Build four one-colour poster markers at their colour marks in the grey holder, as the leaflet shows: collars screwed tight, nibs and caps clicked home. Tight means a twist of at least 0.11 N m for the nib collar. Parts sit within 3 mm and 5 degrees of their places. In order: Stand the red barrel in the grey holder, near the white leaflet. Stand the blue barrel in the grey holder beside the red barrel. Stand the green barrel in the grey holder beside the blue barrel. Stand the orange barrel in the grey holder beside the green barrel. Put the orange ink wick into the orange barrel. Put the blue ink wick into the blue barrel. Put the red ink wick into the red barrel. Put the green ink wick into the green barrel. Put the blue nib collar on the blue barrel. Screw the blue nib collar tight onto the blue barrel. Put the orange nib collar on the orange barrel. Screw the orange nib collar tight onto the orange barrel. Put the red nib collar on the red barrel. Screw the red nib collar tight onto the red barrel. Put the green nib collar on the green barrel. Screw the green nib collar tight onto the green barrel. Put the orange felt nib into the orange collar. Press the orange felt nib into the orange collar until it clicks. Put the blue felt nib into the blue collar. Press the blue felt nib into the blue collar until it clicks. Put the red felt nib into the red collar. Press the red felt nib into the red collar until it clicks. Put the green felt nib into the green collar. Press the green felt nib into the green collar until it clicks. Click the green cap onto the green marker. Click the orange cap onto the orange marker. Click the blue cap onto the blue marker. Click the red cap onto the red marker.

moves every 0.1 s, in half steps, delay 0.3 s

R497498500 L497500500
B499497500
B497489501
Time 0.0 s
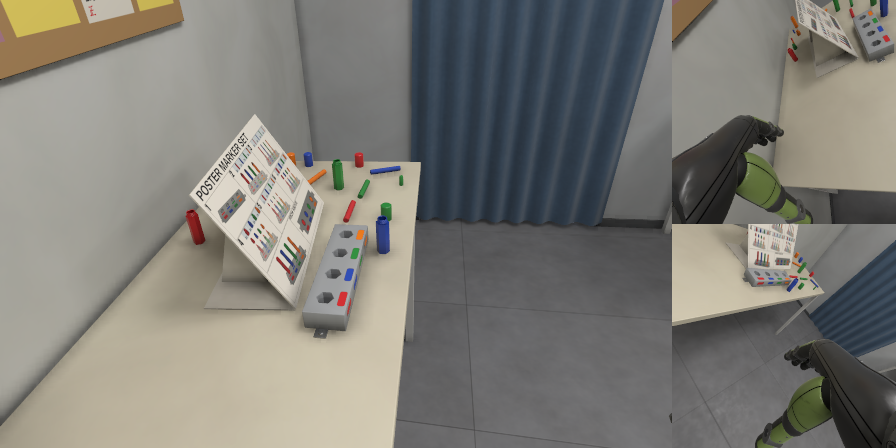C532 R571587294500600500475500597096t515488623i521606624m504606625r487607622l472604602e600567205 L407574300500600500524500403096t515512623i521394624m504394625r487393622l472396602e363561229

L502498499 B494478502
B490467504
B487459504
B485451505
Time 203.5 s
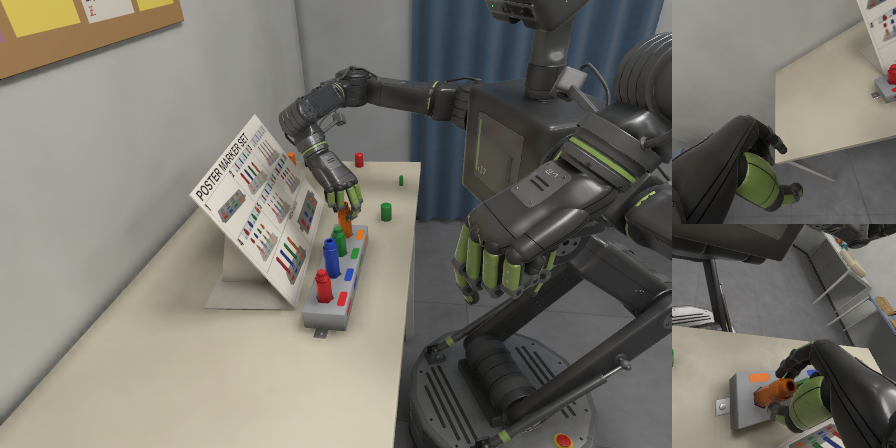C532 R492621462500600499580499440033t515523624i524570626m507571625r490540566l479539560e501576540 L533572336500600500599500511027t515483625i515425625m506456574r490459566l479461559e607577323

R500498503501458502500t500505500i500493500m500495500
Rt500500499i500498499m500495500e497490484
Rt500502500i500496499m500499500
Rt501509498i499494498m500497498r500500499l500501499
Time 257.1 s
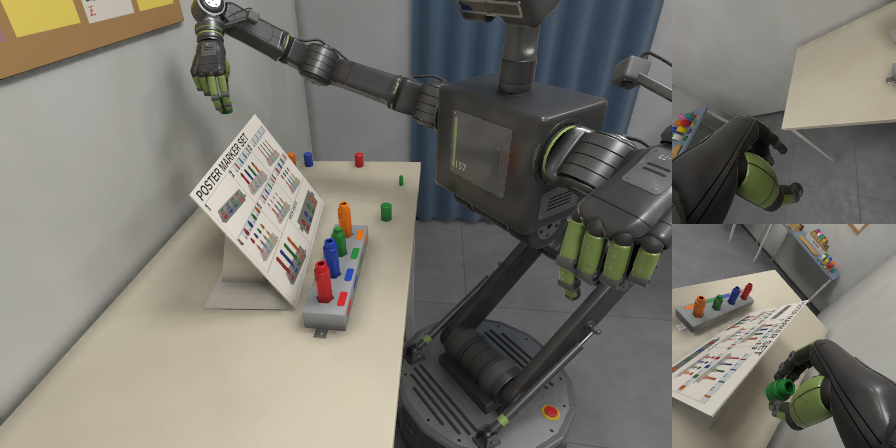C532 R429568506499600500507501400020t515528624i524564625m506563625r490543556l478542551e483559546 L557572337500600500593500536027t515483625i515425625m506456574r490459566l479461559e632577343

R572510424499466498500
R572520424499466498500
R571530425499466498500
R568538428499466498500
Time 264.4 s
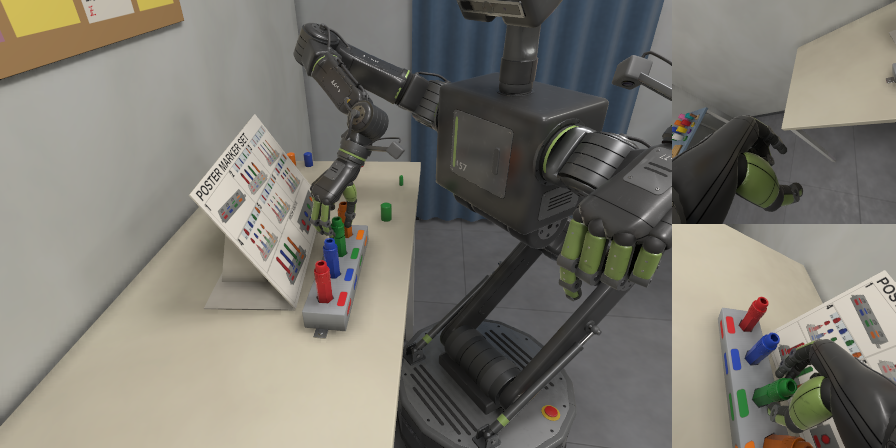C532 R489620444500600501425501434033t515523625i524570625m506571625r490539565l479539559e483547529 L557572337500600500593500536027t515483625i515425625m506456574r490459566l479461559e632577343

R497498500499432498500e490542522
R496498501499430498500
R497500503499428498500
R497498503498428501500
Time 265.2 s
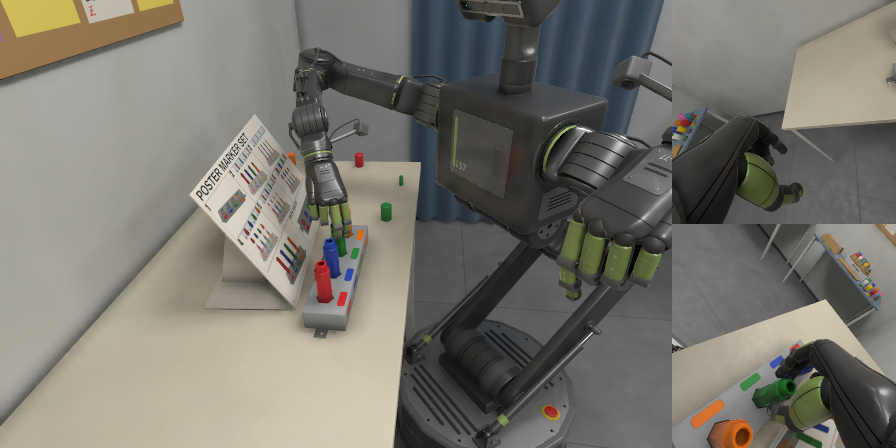C532 R488620444500600500529500404033t515523625i524570625m506571625r490540566l479539560e480563541 L557572336500600500593500536027t515483625i515425625m506456574r490459566l479461559e632577343

R500498500500396500500
R500500500500396500500e493504404
R500500500501396502500
R498498501500396503500t500502500m500499500
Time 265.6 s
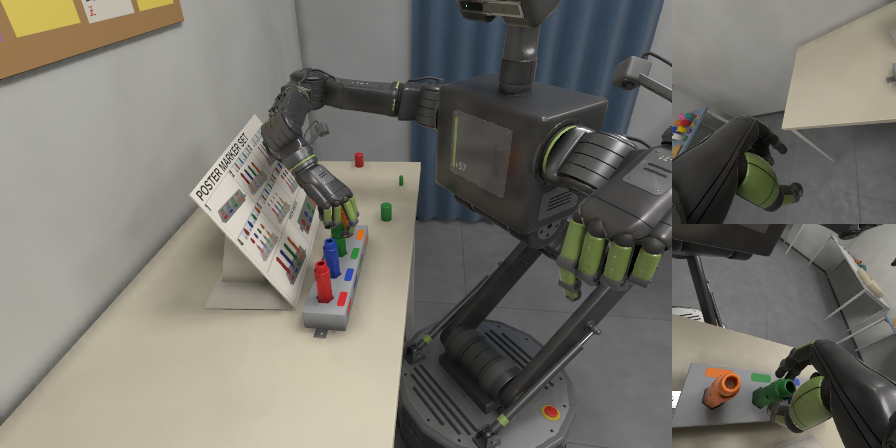C532 R488620444500600499585500447033t515523625i524570625m506571625r490540566l479539560e475571527 L557572336500600500593500536027t515483625i515425625m506456574r490459566l479461559e632577343

R500498503501410502500t500506500i500496500m500495500e508500423
R500498503503432503500e511486444
R500500503500458503500t500505500i500496500m500495500e509480467
Rt500505500i500496500m500495500
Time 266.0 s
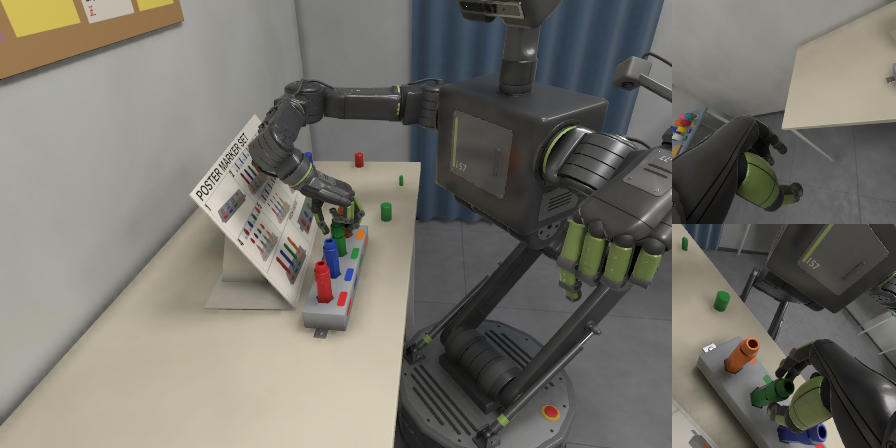C532 R488620443501600498597499523032t515523625i524570625m506571625r490540566l479539560e474573507 L557572336500600500593500536027t515483625i515425625m506456574r490459566l479461559e632577343

R500498503501498502500t500500499i499501500m500495500
R500498503501500502500t500505498i499499499m500498499
Rt501512497i499496499m500497498r500500498l500500498
Rt501516496i499494499m500496497r500500497
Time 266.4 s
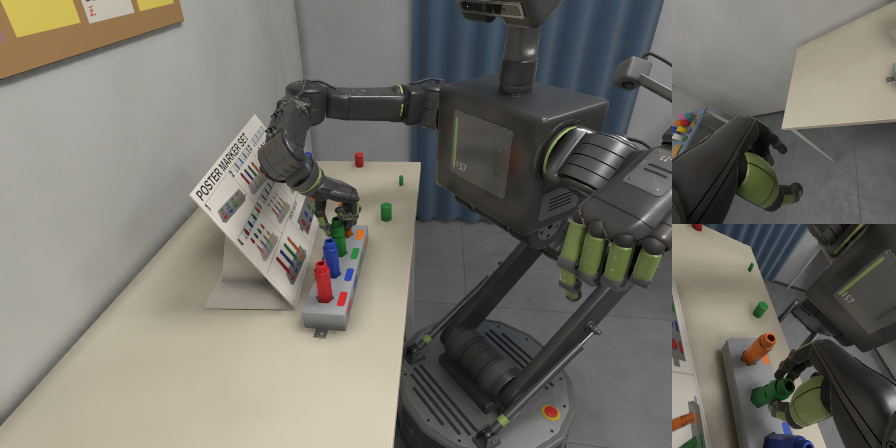C532 R488620443501600499584500554024t515528625i524567625m506566626r490540566l479539560e476570500 L557572336500600500593500536027t515483625i515425625m506456574r490459566l479461559e632577343

Rt500511497i500495499m500496498l501500497
R500500503i499494499m500495498r500500497
Rr500500497l501500498
Rl500500498
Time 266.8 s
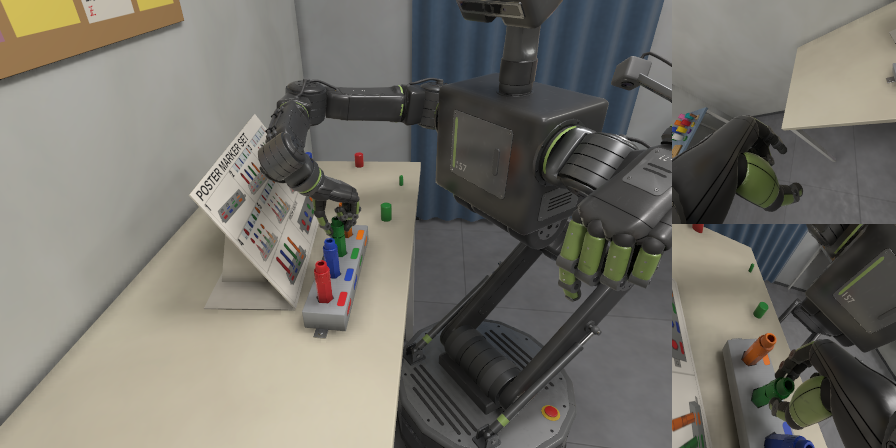C532 R488620443501600499584500554022t516530624i524567625m506565625r490540564l479539558e476570499 L557572336500600500593500536027t515483625i515425625m506456574r490459566l479461559e632577343

Rt501511497r500500497l500500498
Rm500494498l500500498
R500500503500506500500r499500497l500500498
R501500504500524500500t501512497i499494498r499501498l500501498
R501500504500546500500l500501498
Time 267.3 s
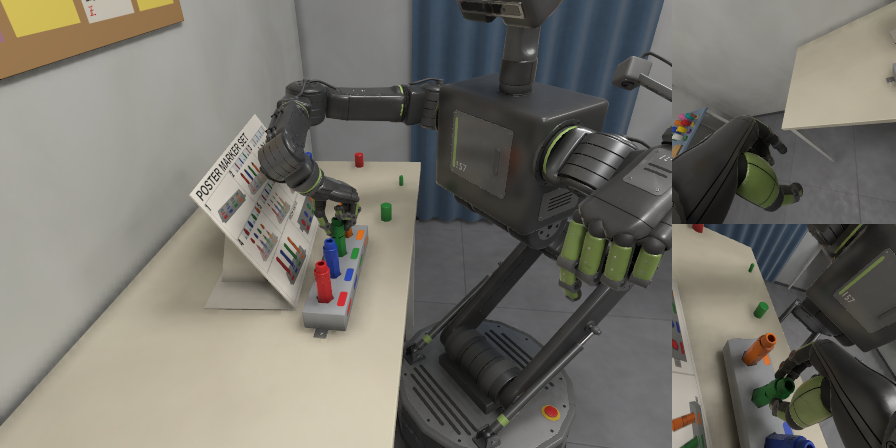C532 R488620443501600499584500554022t515530624i523567625m506565625r491540560l479540555e476570499 L557572336500600500593500536027t515483625i515425625m506456574r490459566l479461559e632577343

R501500504498574501500t502514496i499493498m499493498r500501499e491502555
R501500504498594501500t502515496r500501499l500501499e493496579
R501500504499602498500r500501499l500501499
R501500504499604498500e503492591
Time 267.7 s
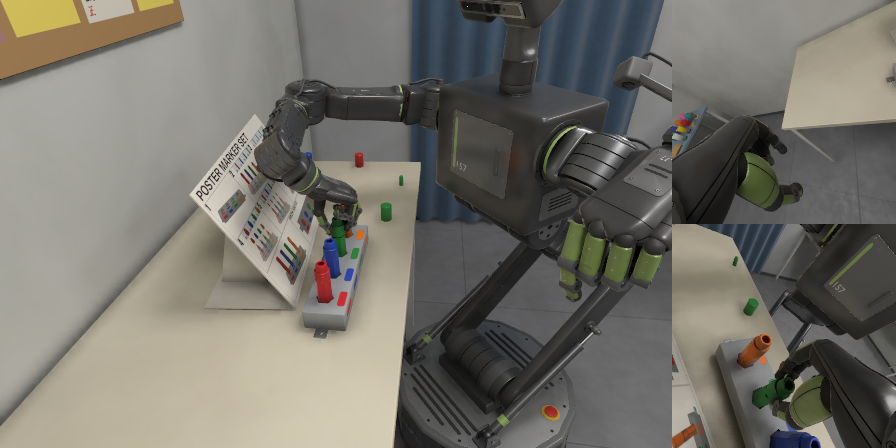C532 R488620444500600500593500538021t515529624i523566625m507565625r490540558l479540552e475571503 L557572336500600501593500536027t515483625i515425625m506456574r490459566l479461559e632577343

R501500504500602500500
R503500503498602501500t503514496r500502499e518478590
R503502503498602501500
R503502503497600500500e527460566
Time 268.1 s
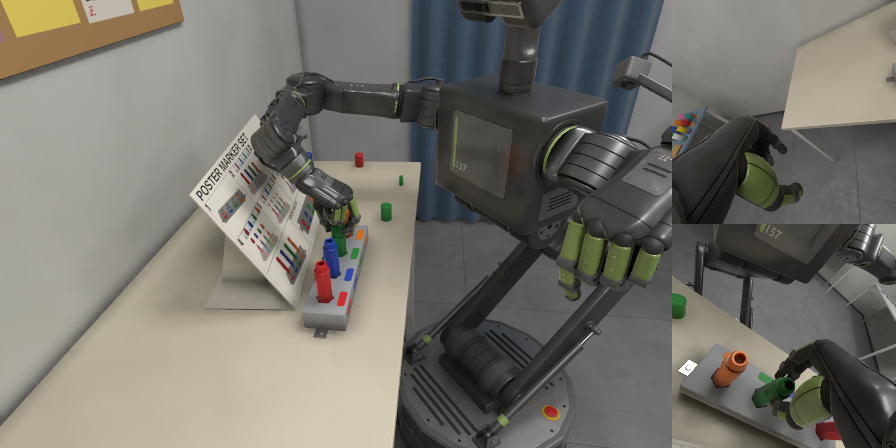C532 R488620444500600500594500465021t514530624i523566625m506565625r490541557l478542551e475570522 L557572336500600500593500536027t515483625i515425625m506456574r490459566l479461559e632577343

R503500503497588500500e529444544
R503502503500574500500
R503502503500570500500e526438507
R503502503500566500500
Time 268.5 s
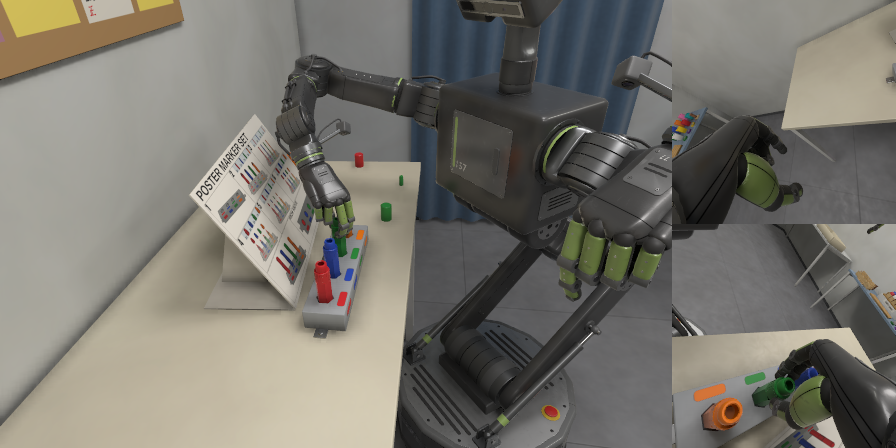C532 R488620444500600500536500407021t515530624i523566625m506565625r490543556l478542551e481560540 L557572336500600501593500536027t515483625i515425625m506456574r490459566l479461559e632577343

R503502503501564502500e514462488
R503502503501564502500
R501502502501568502500
R500502503501576502500
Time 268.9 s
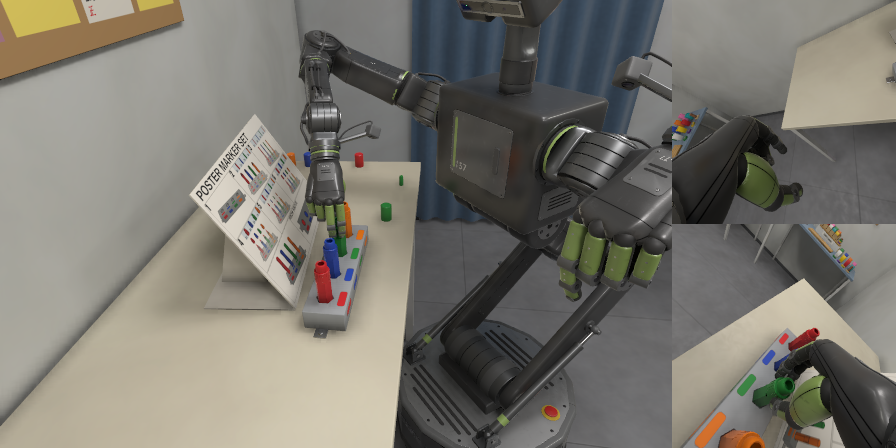C532 R488620444500600500491500400021t515530624i523566625m506565625r490543556l478542551e485550541 L557572336500600500593500536027t515483625i515425625m506456574r490459566l479461559e632577343

R501502502501582502500
R501504502501590502500
R501504502501600502500e510462390
R500502500501604502500
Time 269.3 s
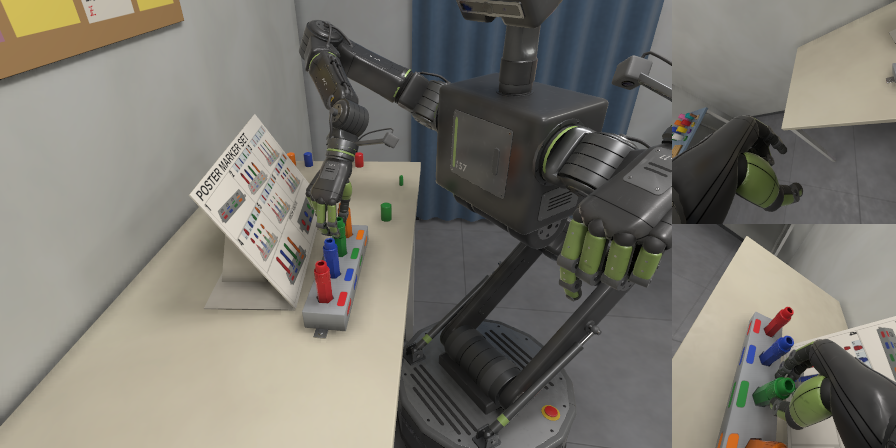C532 R489620444501600500443501418021t515530624i523566625m506565625r490543556l478542551e486545534 L557572336500600500593500536027t515483625i515425625m506456574r490459566l479461559e632577343

R500502500501602502500e520474387
R498502501501604502500
R498500501501604502500
R500500500502604499500e520506421
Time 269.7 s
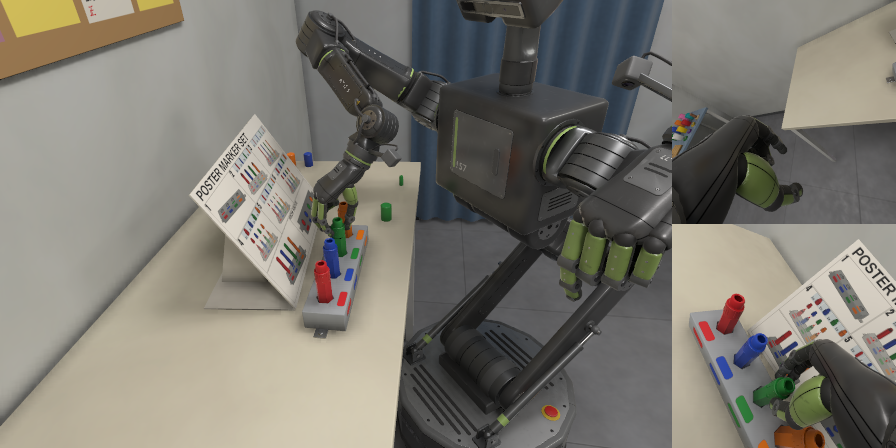C532 R489620444501600500403501477021t515530624i523566625m506565625r490543556l478542551e487538514 L557572336500600500593500536027t515483625i515425625m506456574r490459566l479461559e632577343

R500500500502598499500
R500500500501580502500
R500500500501556502500t501510498i499494499m500496499
Rt500503500i500498500m500499500
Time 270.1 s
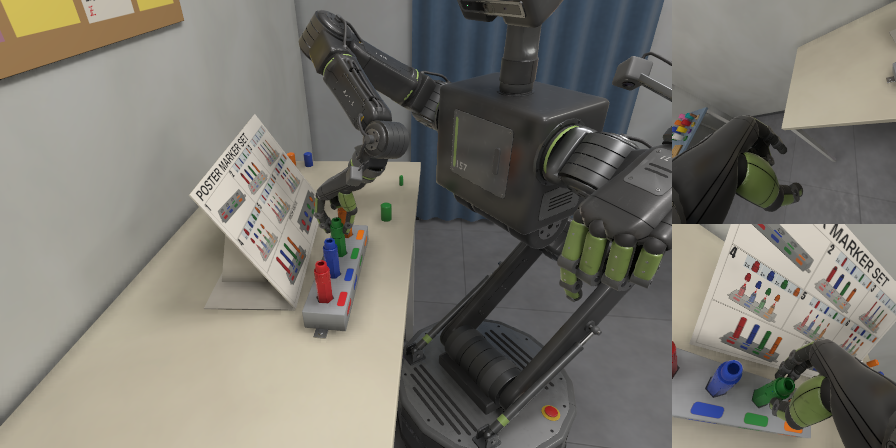C532 R489620444501600499415502553021t515530624i523566625m506565625r490543556l478542551e491537495 L557572336500600500593500536027t515483625i515425625m506456574r490459566l479461559e632577343

Rt500499500i500501500m500501500
R500500503t500497500i500504500m500503500
R500500503499492498500t501497500i500504500m500504500
R500500503500474500500
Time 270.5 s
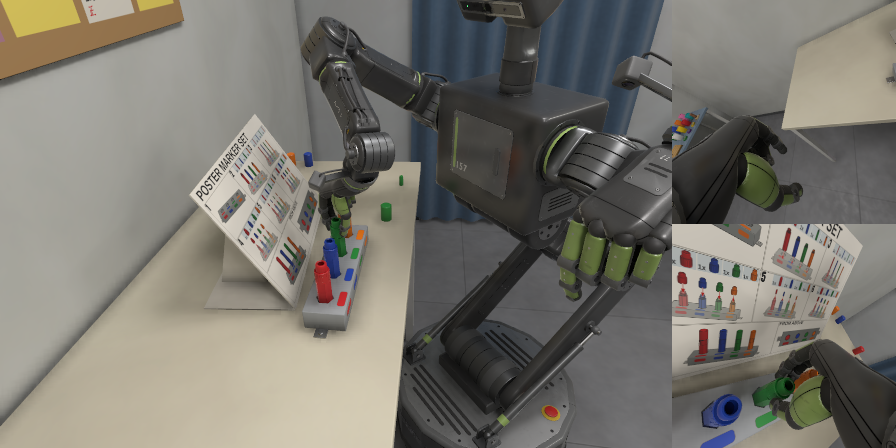C532 R489620443500600499445501583022t515529624i523566625m506565625r490543556l478542551e492539488 L557572336500600500593500536027t515483625i515425625m506456574r490459566l479461559e632577343

R500498503500452500500t500497500i500499500m500502500r500499502l500499501
R501498504500428500500i500499500r500497503l501497503
R501500504500408500500t500498500m501501500r500498506l501498505e493486550
R501500504500398500500i500501500r500499504l500499503
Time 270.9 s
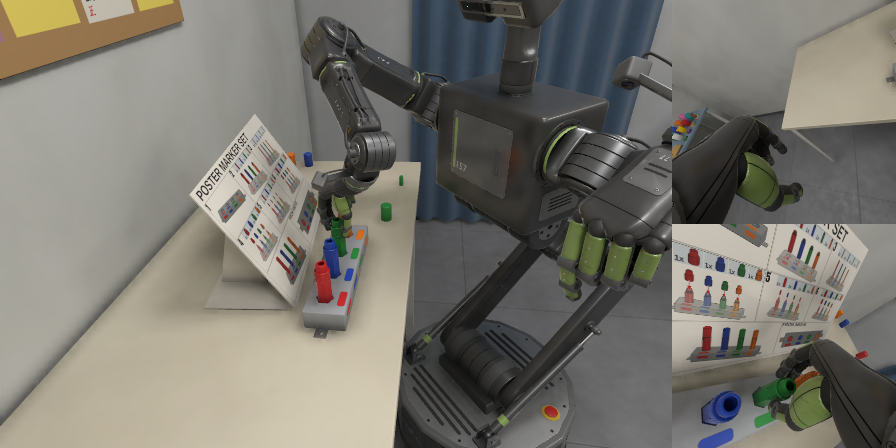C532 R489620443501600500434501575029t515526625i523571625m506569625r490543556l478542551e491538491 L557572336500600500593500536027t515483625i515425625m506456574r490459566l479461559e632577343

R500498503500398500500r500500503l500500502
R500498503500398500500r500500502l500500502e482508591
R500500503500398500500r500500502
R501500504500398500500r500500502
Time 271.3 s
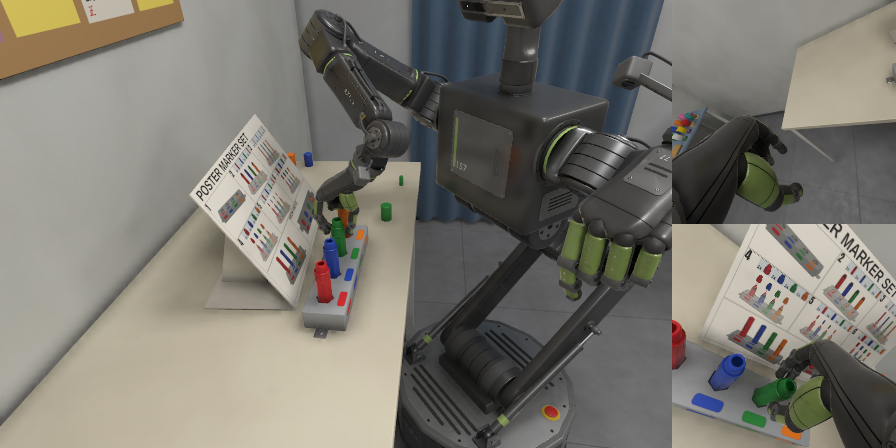C532 R489620444501600500401501514031t515524624i523570625m506570625r490541561l478539555e488537505 L557572336500600501593500536027t515483625i515425625m506456574r490459566l479461559e632577343

R500500503500400500500r500500502l500500502e489536606
R500498503499410498500r500500502
R500498503499420498500r500500502e505518566
R497500503500426497500l501500501
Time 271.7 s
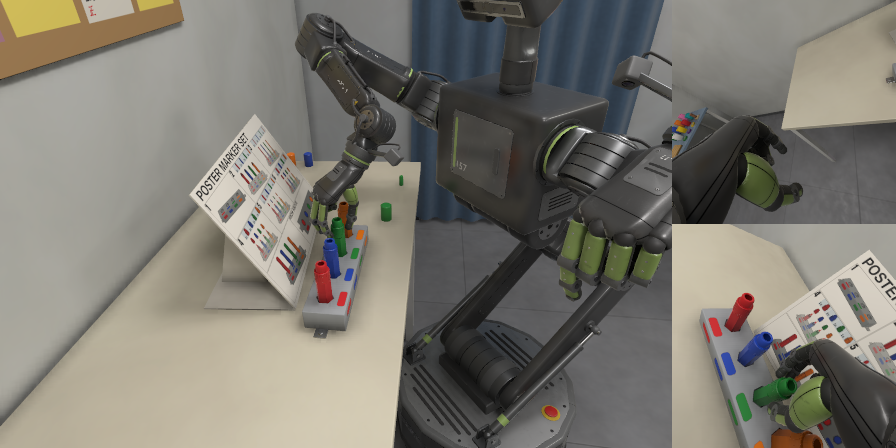C532 R489620444500600501414501449032t515524624i523570625m507570625r490541563l478539557e485541522 L557572336500600501593500536027t515483625i515425625m506456574r490459566l479461559e632577343

R496498501500432497500
R497498500497434500500e487544529
R497498500497434500500e477572522
R497498503500430500500
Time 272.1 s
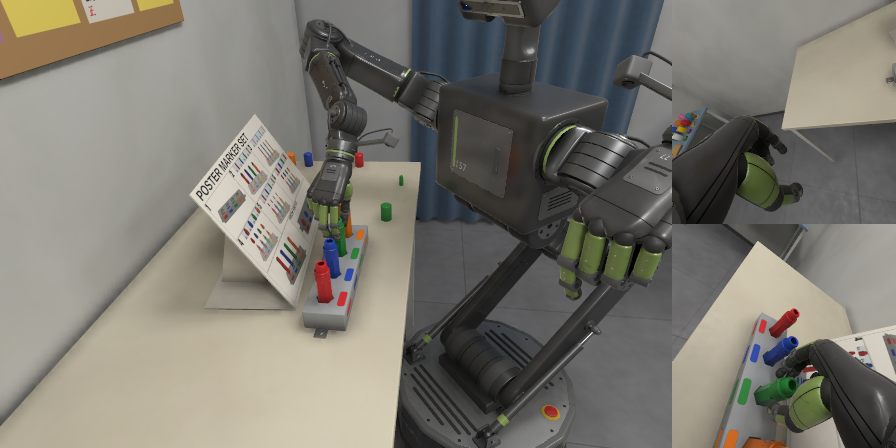C532 R489620444500600501467501405032t515524624i523570625m507570625r490541566l479539559e486547539 L557572336500600500593500536027t515483625i515425625m506456574r490459566l479461559e632577343

R498498504500426500500
R498498501500422500500
R498500501500410500500
R498500501499402498500
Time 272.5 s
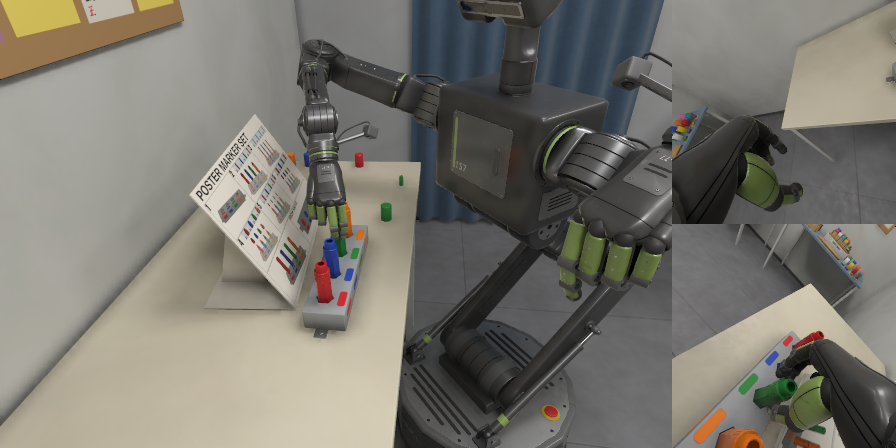C532 R488620444500600500511500401032t515524624i523570625m507570625r490541566l479539559e482558541 L557572337500600500593500536027t515483625i515425625m506456574r490459566l479461559e632577343

R498500501499398498500e478528424
R500500500498398501500
R500498500498396501500e490510407
R501500502501396502500
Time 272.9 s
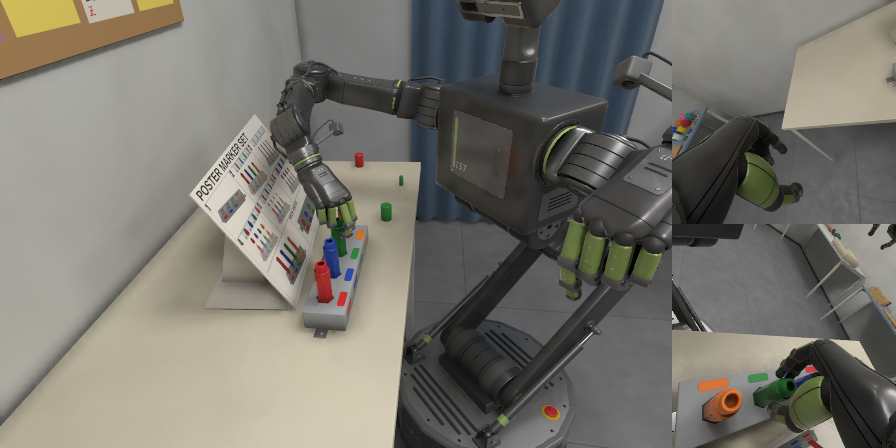C532 R488620444500600500569500428032t515524624i523570625m507570625r490541566l479539559e477569533 L557572336500600500593500536027t515483625i515425625m506456574r490459566l479461559e632577343

R500498500501396502500e504500408
R498498501501404502500t500505500i500495500m500495500
R498498501501424504500
R500500503501452504500t500505500i500495500m500495500e508492462
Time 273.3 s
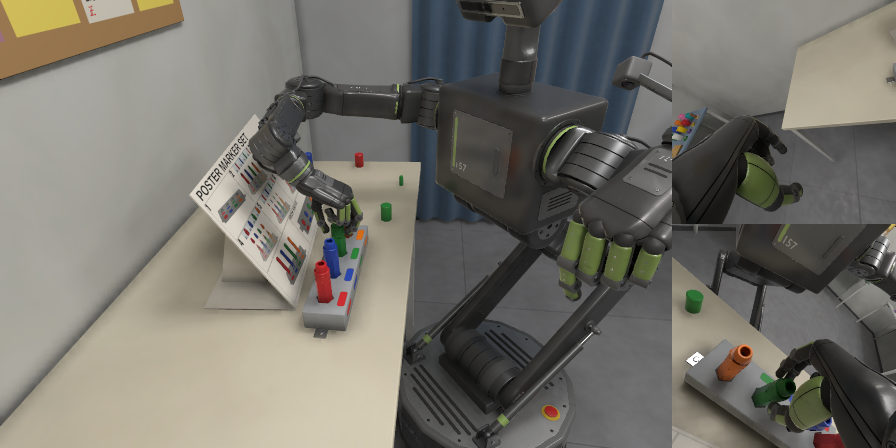C532 R488620444501600499600499497032t515524624i523570625m507570625r490541566l479539559e474572513 L557572336500600500593500536027t515483625i515425625m506456574r490459566l479461559e632577343

R500498503501476502500t500502500i500495500m500494500
Rt500503499i500499499m500498499
Rt501510497i500496498m500496498r500500498l500500499
Rt501513496i499496498r500500497l500500497
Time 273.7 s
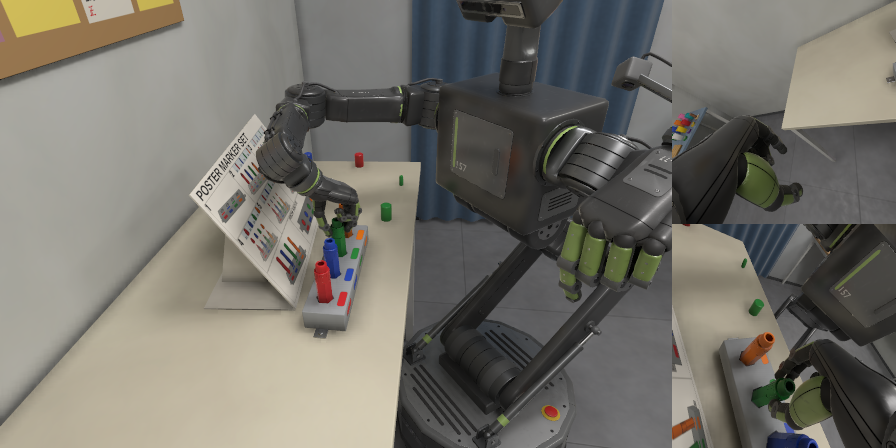C532 R488620443501600499586500552024t515527625i523566626m507566626r490541566l479539559e475572500 L557572336500600501593500536027t515483625i515425625m506456574r490459566l479461559e632577343

R500500503498510501500m500496498
R501498504498528501500t500510497i499495499m499495498r500500497
R501498504500552500500t500509498r500500497l501501498
R501500504500578500500l501501498e492498556
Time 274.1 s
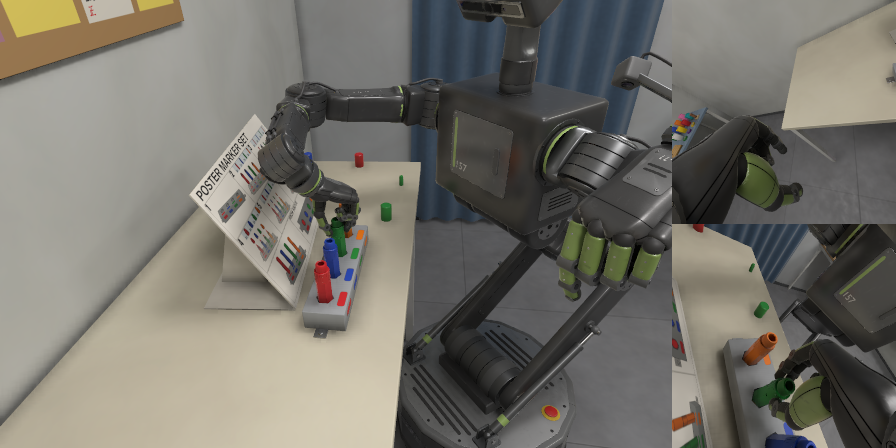C532 R488620443501600499584500554022t516529624i524566625m507565625r490541564l479539557e475571499 L557572336500600500593500536027t515483625i515425625m506456574r490459566l479461559e632577343

R501500504500598500500t502510498i499494499m500494498r500500497l501501498
R501498504500604500500t503513497i499494499m500494498l500500498e499494592
R501498504499604498500t503514496i499493498m500493497r500501497l500500498
R503500503497604500500t503515496l500500498e511486595
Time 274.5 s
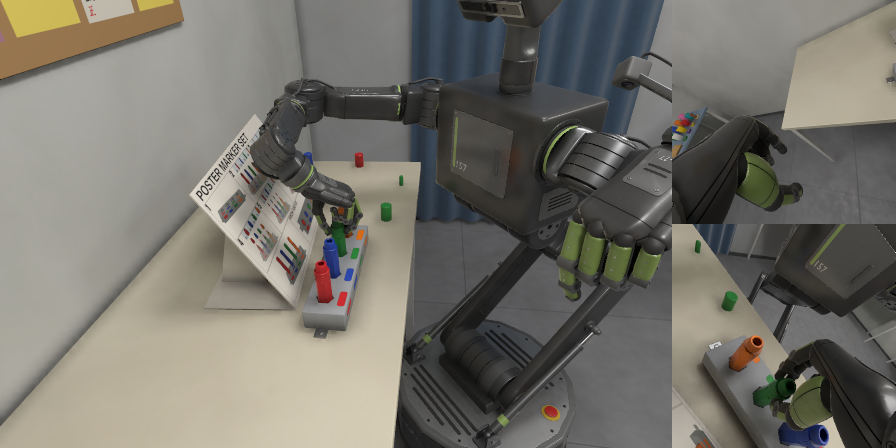C532 R488621444500600500599500510022t514529624i524565625m506565625r490541561l479540555e474572508 L557572336500600501593500536027t515483625i515425625m506456574r490459566l479461559e632577343

R503500503498604501500r499501498l500501498
R503498503500602500500m500493498r499501498e523468577
R503500503499596498500e527454561
R503500503497584500500
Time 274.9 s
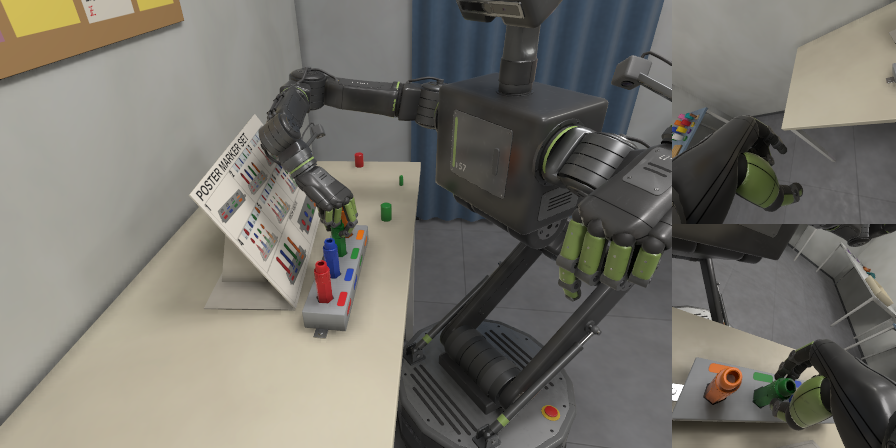C532 R488621444499600500571501429021t514529624i524565625m506565625r490541557l479540552e476568532 L557572336500600500593500536027t515483625i515425625m506456574r490459566l479461559e632577343

R503500503498574501500e525444524
R503500503500570500500
R503500503500568500500
R503502503501566502500e505478491
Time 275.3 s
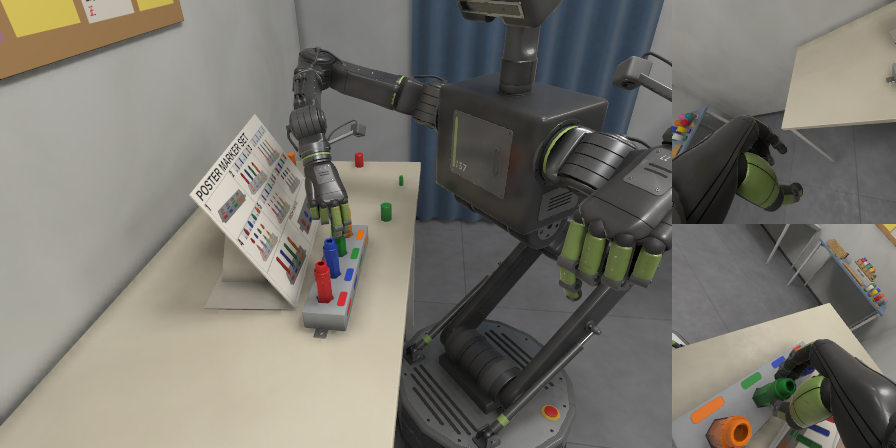C532 R488620444500600500520500402021t514529624i524565625m506565625r490542556l479541551e481561540 L557572336500600501593500536027t515483625i515425625m506456574r490459566l479461559e632577343

R501500502501566502500e492506484
R500500503498572501500
R500502503498580501500
R501502502501588502500
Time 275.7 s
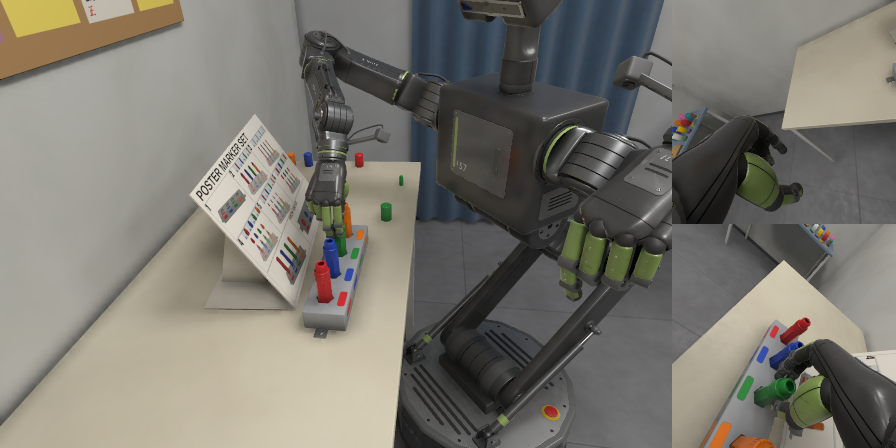C532 R489620444501600501470501405021t514529624i524565625m506565625r490542556l479541551e484552540 L557572336500600500593500536027t515483625i515425625m506456574r490459566l479461559e632577343

R502500499503596500500e499460396
R500500500501602502500
R500500500501602502500e513470385
R500500500501602502500
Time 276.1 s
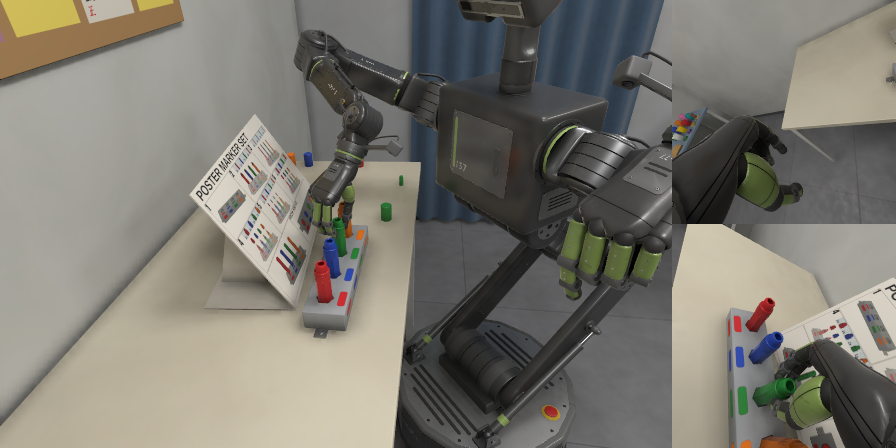C532 R489620444502600500415501448021t514529624i524565625m506565625r490542556l479541551e482547525 L557572336500600500593500536027t515483625i515425625m506456574r490459566l479461559e632577343

R501500502501604502500e521490397
R500498500503604500500
R500498500502604499500
R500498500500592500500t504514496r500501499l500501500e512508446
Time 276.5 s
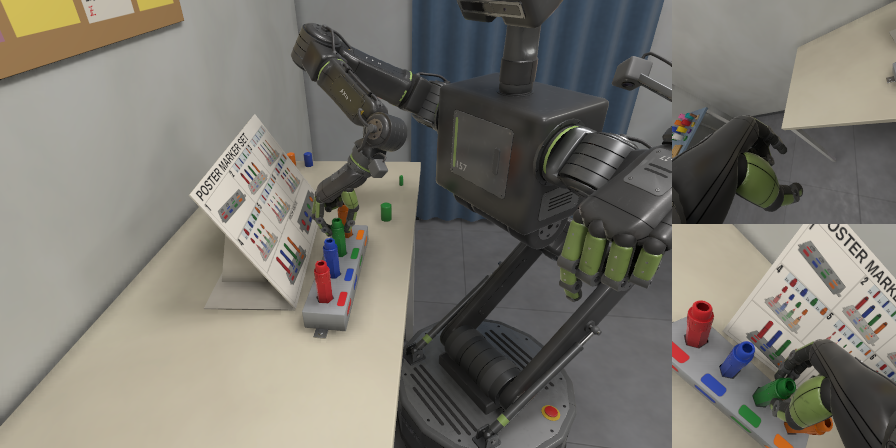C532 R489621444501600500401501513021t514529624i524565625m506565625r490542556l479541551e484543507 L557572336500600500593500536027t515483625i515425625m506456574r490459566l479461559e632577343

R500498503501572502500e519492458
R501498502501544502500t502507498i499496499m500496499e521484472
Rt499500500i500499500m500501500r500499500l500499500
R498498501499500498500t499498500i500502500m500503500
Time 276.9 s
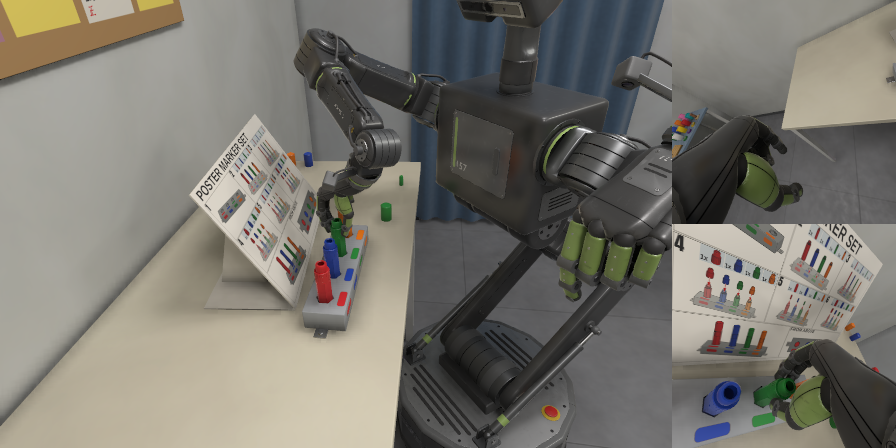C532 R489621443501600499435501576021t515529624i524565625m506565625r490542556l478541551e487544492 L557572336500600500593500536027t515483625i515425625m506456574r490459566l479461559e632577343

Rt499496500i500504500m500504500
R500500503502488499500i500504500
R503500503503468500500m500502500
R501498504500440500500i500501500m500502500r500500503l501500501
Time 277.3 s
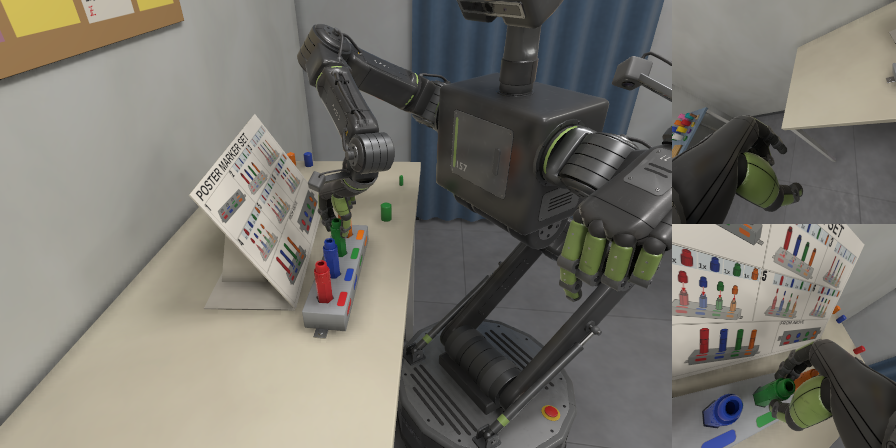C532 R489620443501600499444501583025t514527624i524567625m506567625r490542556l478541551e489542489 L557572336500600500593500536027t515483625i515425625m506456574r490459566l479461559e632577343

R501498504500416500500t501499500r500499504l501499505e495484544
R501498504500402500500r500499507l501499504
R501498504500398500500l500499503e487492571
R500500503499398498500r500500503l501498503
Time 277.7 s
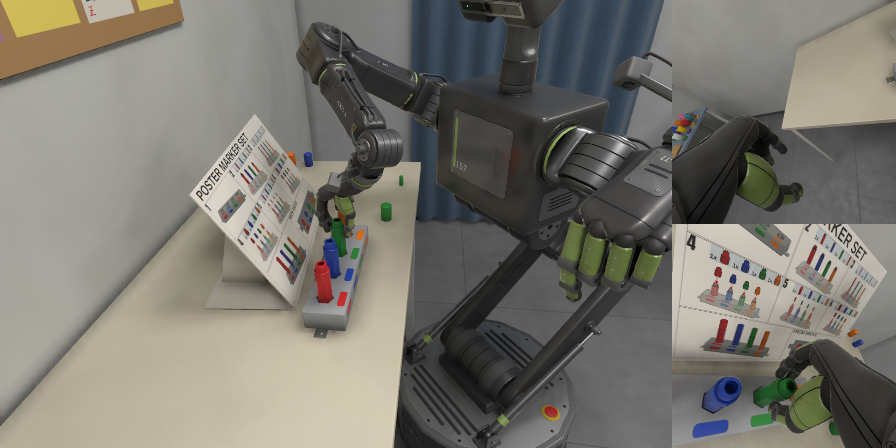C532 R489621444501600500420501560031t514524624i524570625m506570625r490541557l478541552e488541492 L557572336500600501593500536027t515483625i515425625m506456574r490459566l479461559e632577343

R500500503500398500500r500500502e480514598
R501500504500396500500r500500502l501499502
R500498503499396498500r500500502l500500501e490532613
R498500504499404498500r500500502
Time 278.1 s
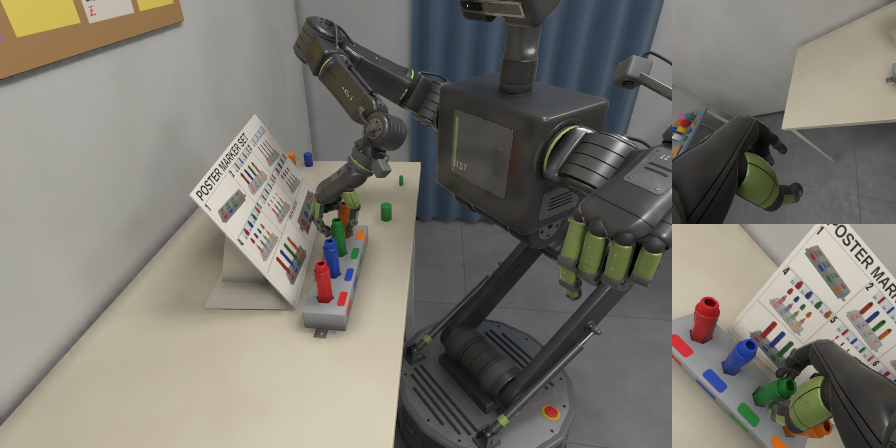C532 R489621444501600501402501478031t515524624i524570625m506570625r490540563l479538557e485541513 L557572336500600500593500536027t515483625i515425625m506456574r490459566l479461559e632577343

R498498504497412500500l500501501e505526581
R498498501499418498500
R498498501499426498500l500501501
R497500503499432498500
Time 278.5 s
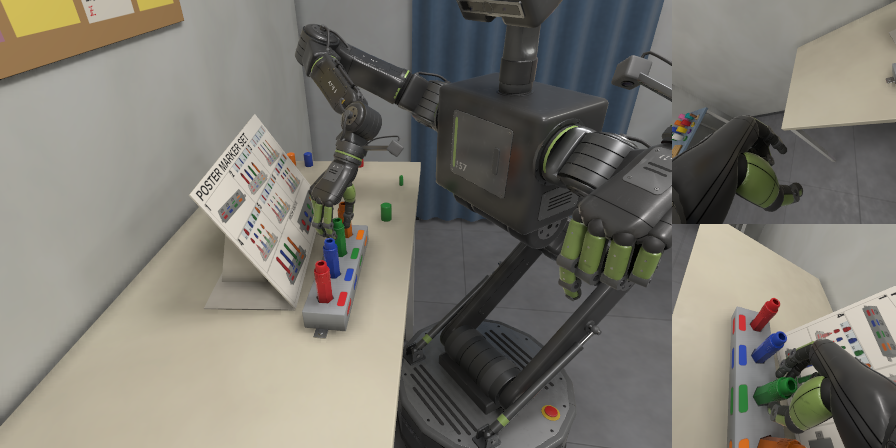C532 R489621444500600501436501423032t515524624i524570625m506570625r490540566l479538558e483547530 L557572337500600500593500536027t515483625i515425625m506456574r490459566l479461559e632577343

R496498501499434498500e488544520
R497498500499432498500
R498498501500432500500
R497498503498430501500
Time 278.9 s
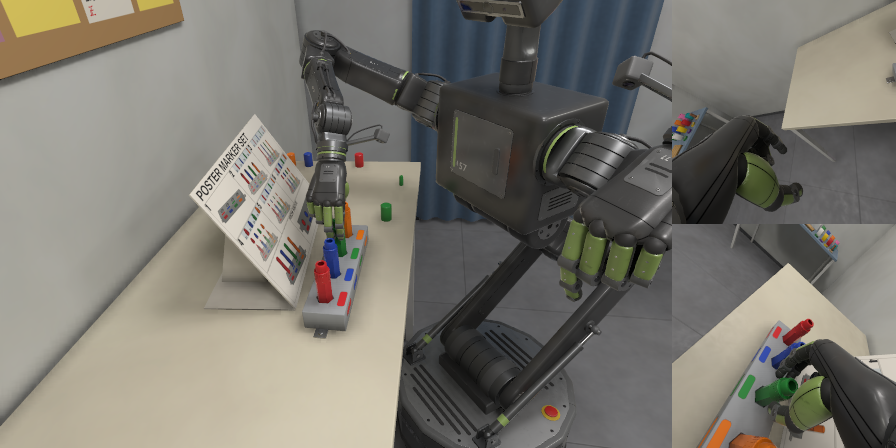C532 R489621444500600500486500401032t515524624i524570625m506570625r490540566l479539559e484552540 L557572336500600500593500536027t515483625i515425625m506456574r490459566l479461559e632577343

R498500501498420501500
R498500501500408500500
R500498500500400500500e476532431
R500498500500398500500
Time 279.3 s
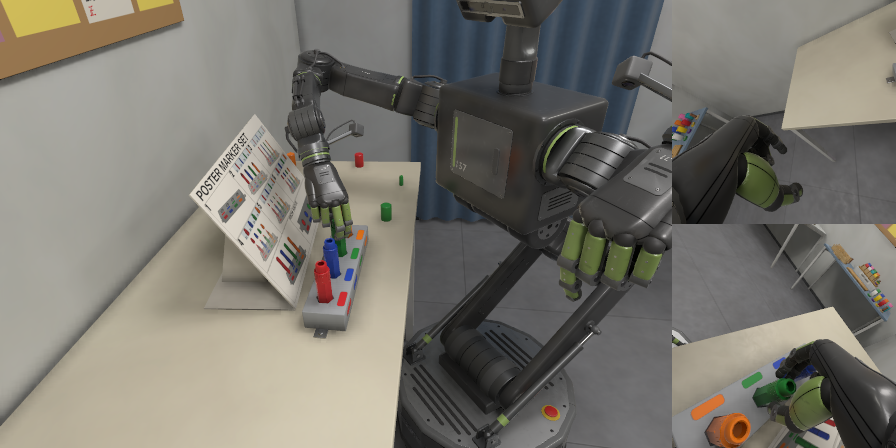C532 R488621444500600500537500407032t515524624i524570625m506570625r490540566l479539559e480562540 L557572336500600500593500536027t515483625i515425625m506456574r490459566l479461559e632577343

R500500500500396500500e486514405
R500500503500396500500
R500498503501398502500e500502406
R498500501501398502500t500502500i500499500m500498500
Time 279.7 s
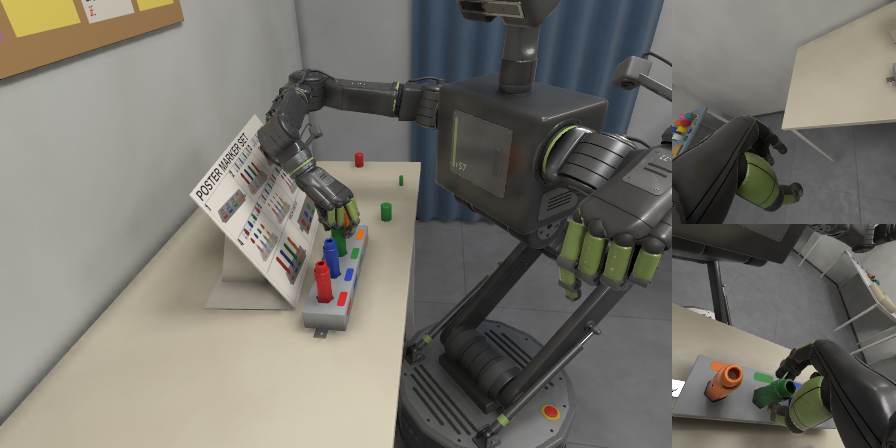C532 R488621444500600499591500458032t515524624i524570625m506571625r490540566l479539559e475570526 L557572336500600500593500536027t515483625i515425625m506456574r490459566l479461559e632577343

R498498501500412503500t500504500i500496500m500495500e508496423
R498498501500434503500t500504500
R500498503500460503500t500504500i500496500m500495500
R500500503501486502500t500504500i500496500m500495500
